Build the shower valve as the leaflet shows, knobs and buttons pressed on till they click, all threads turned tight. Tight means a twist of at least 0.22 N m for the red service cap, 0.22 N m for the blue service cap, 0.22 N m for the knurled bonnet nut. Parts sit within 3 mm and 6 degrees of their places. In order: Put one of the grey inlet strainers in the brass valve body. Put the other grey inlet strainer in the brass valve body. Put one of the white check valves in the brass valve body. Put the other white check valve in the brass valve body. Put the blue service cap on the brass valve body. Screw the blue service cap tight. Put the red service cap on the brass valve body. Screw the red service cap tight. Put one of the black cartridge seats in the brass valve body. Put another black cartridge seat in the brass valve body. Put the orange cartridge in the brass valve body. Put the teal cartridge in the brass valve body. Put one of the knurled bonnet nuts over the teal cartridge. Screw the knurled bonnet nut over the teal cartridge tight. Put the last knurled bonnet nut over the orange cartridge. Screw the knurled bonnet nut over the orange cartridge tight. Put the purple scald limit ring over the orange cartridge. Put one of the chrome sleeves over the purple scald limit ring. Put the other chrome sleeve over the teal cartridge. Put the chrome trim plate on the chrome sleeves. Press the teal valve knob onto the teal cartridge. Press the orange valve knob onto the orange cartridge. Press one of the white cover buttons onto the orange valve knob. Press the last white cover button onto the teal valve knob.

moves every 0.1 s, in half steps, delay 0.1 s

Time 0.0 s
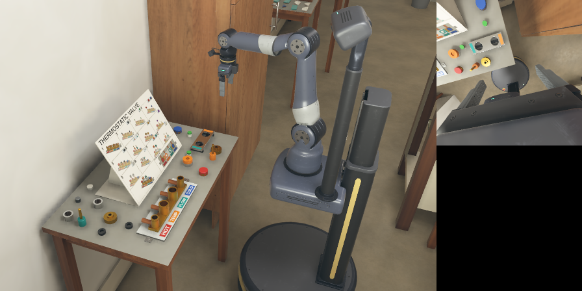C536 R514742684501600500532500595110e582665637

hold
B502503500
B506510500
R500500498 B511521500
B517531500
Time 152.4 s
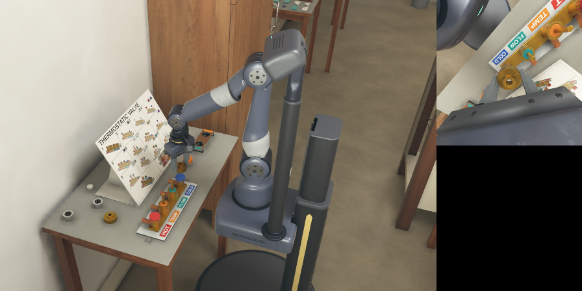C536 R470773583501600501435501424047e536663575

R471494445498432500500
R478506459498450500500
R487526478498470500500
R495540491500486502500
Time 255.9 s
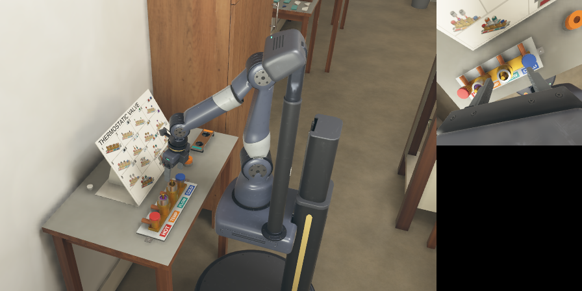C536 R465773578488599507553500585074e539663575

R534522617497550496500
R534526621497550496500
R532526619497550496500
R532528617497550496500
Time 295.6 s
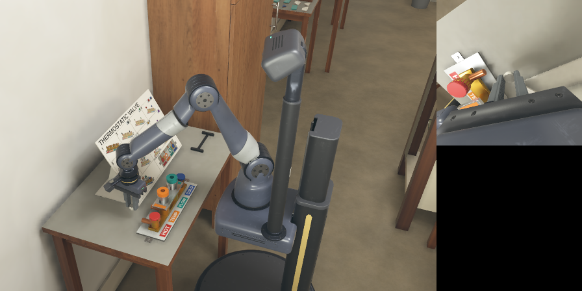C536 R430789550500600500412500548023e494676565

R574408508498520500500
R580432509500520498500
R582458509502518498500
R572486509502514498500
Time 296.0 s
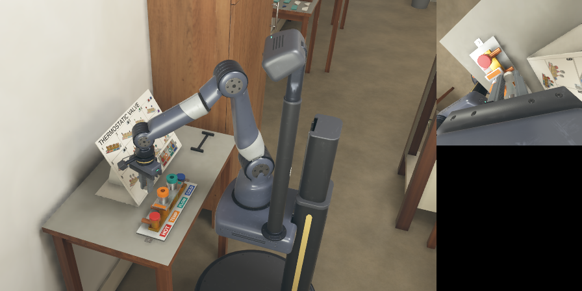C536 R443771551499600499419500559023e516666569

R555504507500508498500
R529508504500504498500
hold
hold
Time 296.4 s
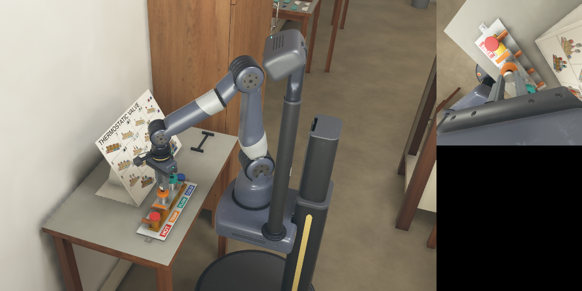C536 R458769553501600500425500566023e526664571

hold
hold
hold
R500504500
R500508500
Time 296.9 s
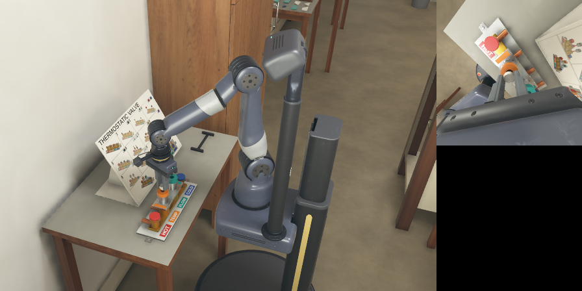C536 R457769553501600500425501566023e526664571

R500510502
R500512502
hold
hold
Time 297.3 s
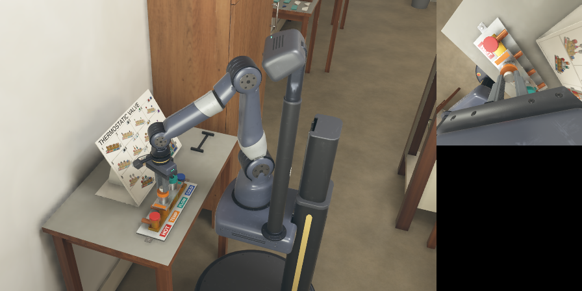C536 R457772553501600500425501566023e524664571

hold
R502502502
R502508502
R500512502
R500514500
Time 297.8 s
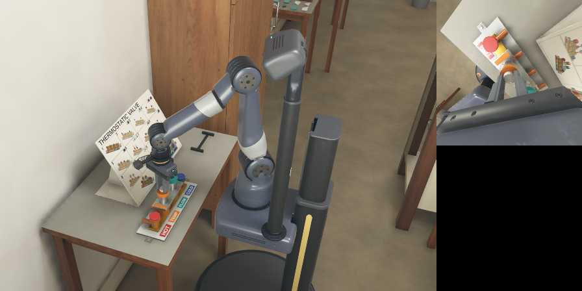C536 R457772553501600500425500566023e524664570

R500518502
R502522502
R502522502
hold
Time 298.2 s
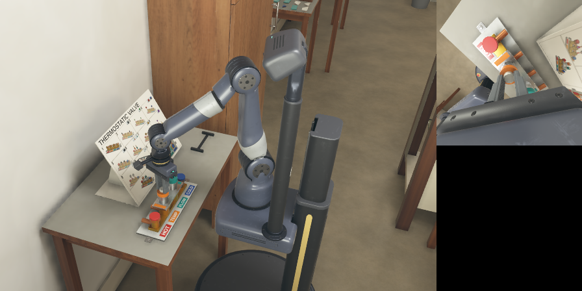C536 R457773553501600500425500566023e523664570

hold
R502508502
R502496502
R502494502
hold
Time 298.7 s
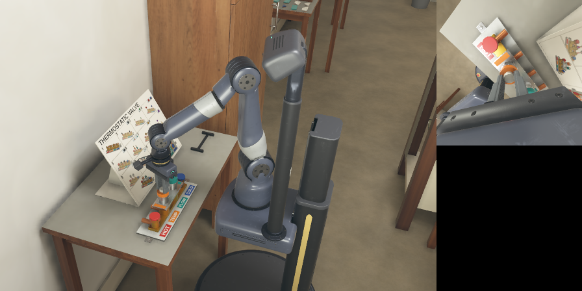C536 R457773553501600500425500566023e523664570

hold
R502494502500500500520
hold
hold
hold
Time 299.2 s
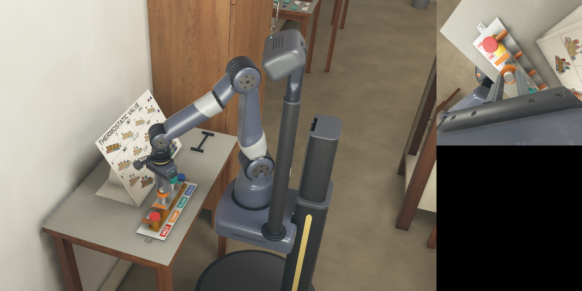C536 R457772553501600500425500566031e524664570

R500500500
hold
R501488508
R503468520498502500500
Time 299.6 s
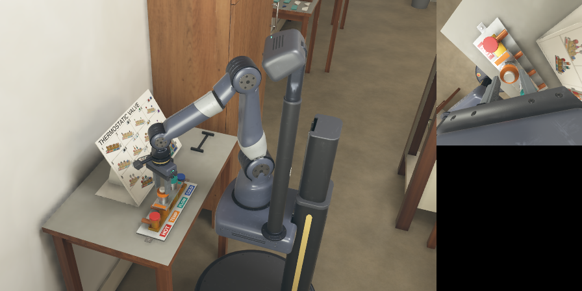C536 R457772553501600500425500566043e524664570

R504464548498508500500
R507478582498512502500
R508494606496514503500
R510502620496516503500
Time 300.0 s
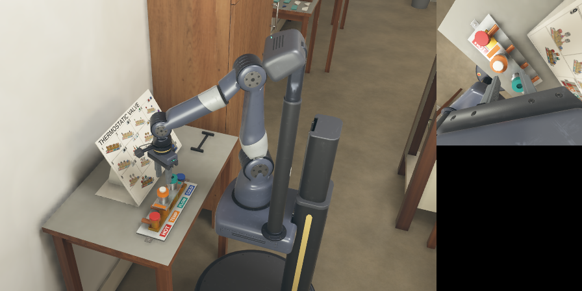C536 R458766563500600499428501570043e530663573

R509506628496516503500
R509508628496516503500
R509508630498516502500
R510508632499518504500
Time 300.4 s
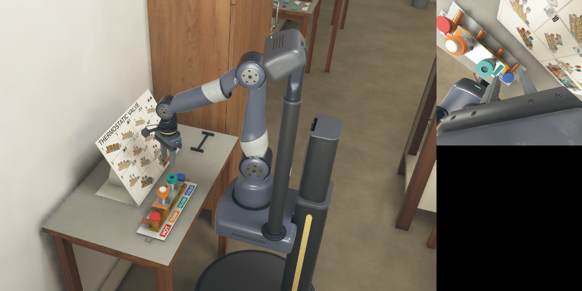C536 R459767590498600495437503578043e530663577

R507510628499518504500
R508510632498518502500
R507508628498516502500
R505510630499516504500
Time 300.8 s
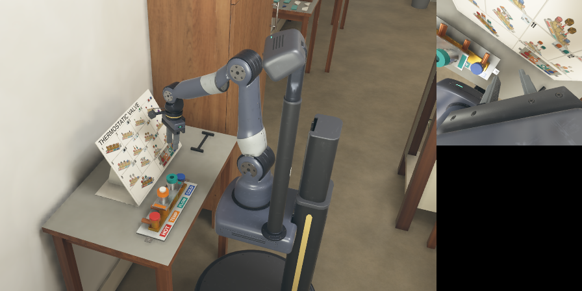C536 R461769618495600492448504585043e524665585

R503512629499518504500
R499512629499520504500
R495514630499520504500
R489516631499520504500
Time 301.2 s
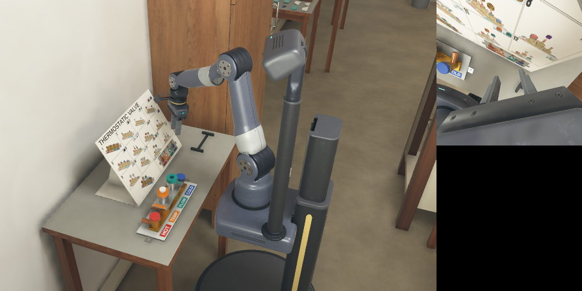C536 R461771646490599491460505591043e517669599

R480520624499520504500
R470526623499524506500
R455532613501528508500
R435538605501534508500
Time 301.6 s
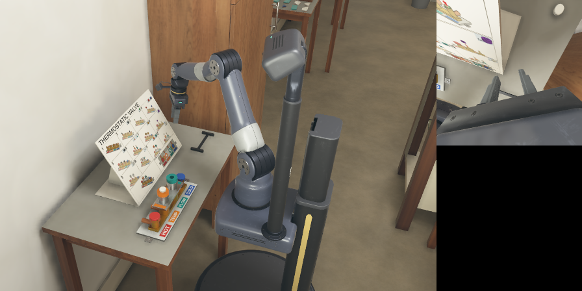C536 R456776674485598490475506597043e510680618

R419542586501538506500
R403548574503542506500
R397548558507542505500
R395550546506544503500
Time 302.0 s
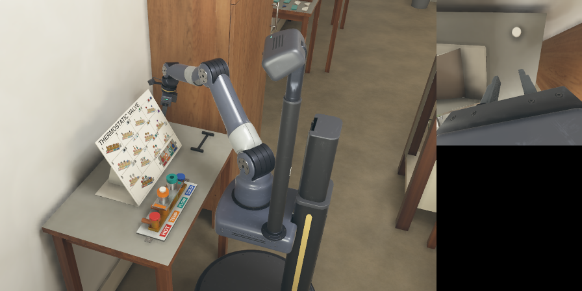C536 R439785694479598496502505600043e499697633

R407546533506538503500
R434540519504528503500
R461526509502516502500
R484510500502506502500
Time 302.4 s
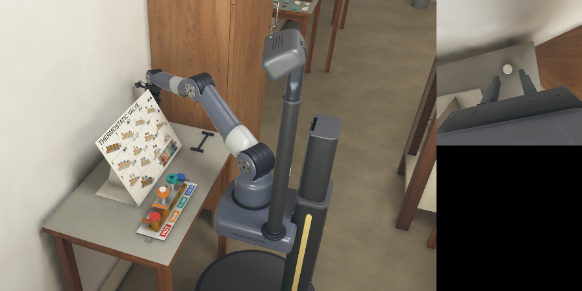C536 R420795702478597505530501596043e487714637

hold
R500496498
hold
hold
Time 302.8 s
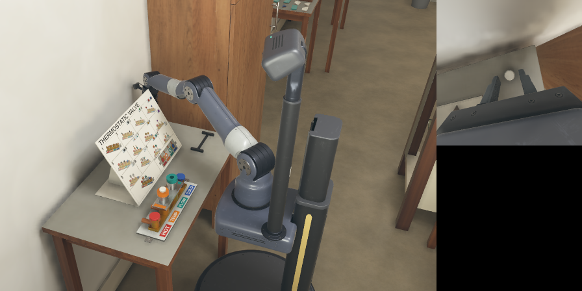C536 R418797702478597507532501595043e486716637

hold
hold
R501498496
hold
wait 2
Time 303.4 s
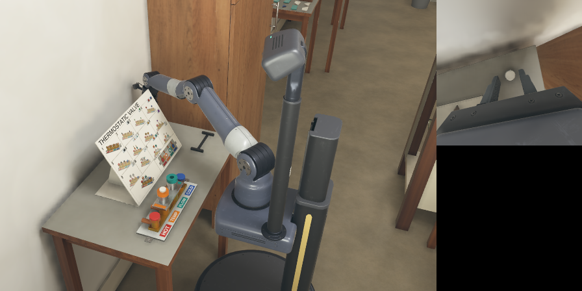C536 R418797702478597507532501595043e486716637

R502518498
R502534500
R502528500
hold
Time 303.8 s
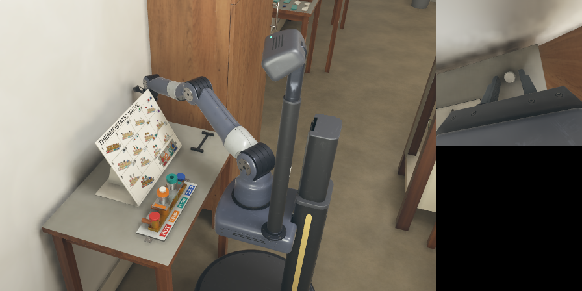C536 R418801702478597507532501595043e486717638

hold
hold
R502498498500500500471
hold
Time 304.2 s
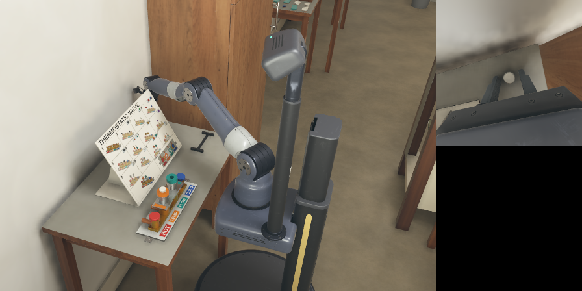C536 R418802702478597507532501595043e486718638

hold
hold
hold
hold
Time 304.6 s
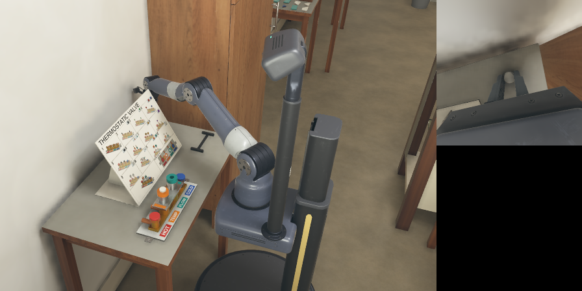C536 R418802702478597507532501595023e486718638

R502494500
R508470497500498500500
R521444493500494500500
R552436481498486502500
R581440469496478503500
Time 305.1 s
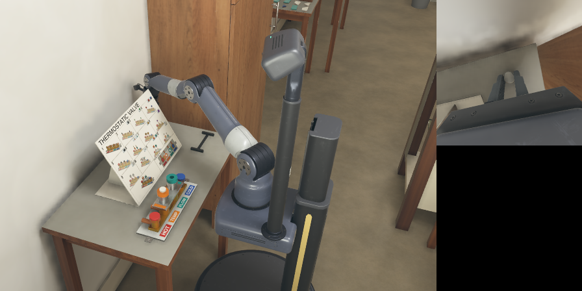C536 R419798701478597507531501595023e487713637

R595448457496472503500
R600452448496470501500
R598452434496472501500
R590454421498474498500
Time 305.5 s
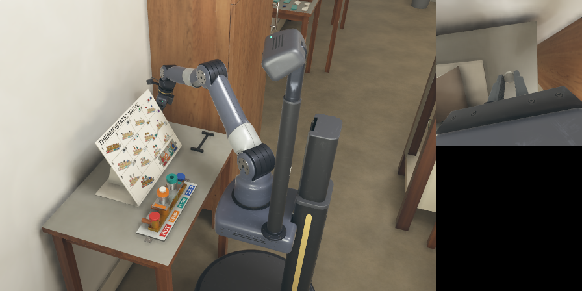C536 R439784693475597500511503599023e501694631

R574462407500476498500
R563466397500480498500
R545472387500482498500
R534476378500482498500
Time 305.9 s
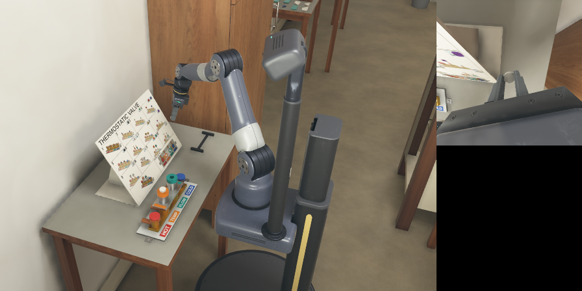C536 R457776674475597495494504600023e513677616

R522482376500484498500
R512484375500486498500
R507486374500486498500
R505488374500486500500
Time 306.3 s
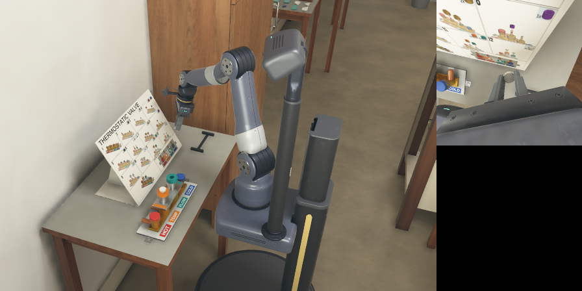C536 R462771647477597493482503598023e522667597

R502490377500488500500
R499490373500488500500
R497492375500486500500
R499492373500486500500
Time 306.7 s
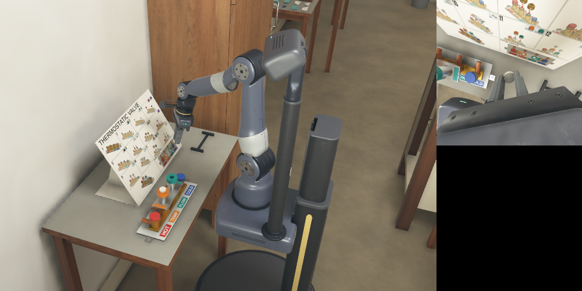C536 R463769619478597492472502596023e532663582

R497492373500486500500
R498492377498488500500
R498494379498488500500
R497496385498488502500
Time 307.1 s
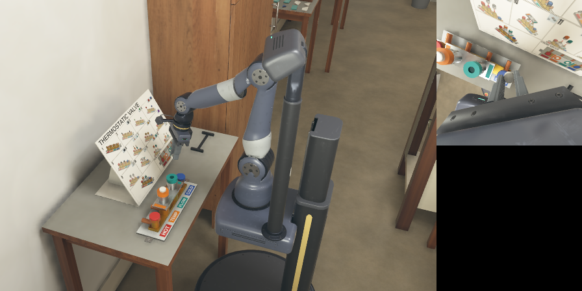C536 R464767592479597491463501593023e542663574

R496504410498490502500
R498510438498494500500
R498506470
hold
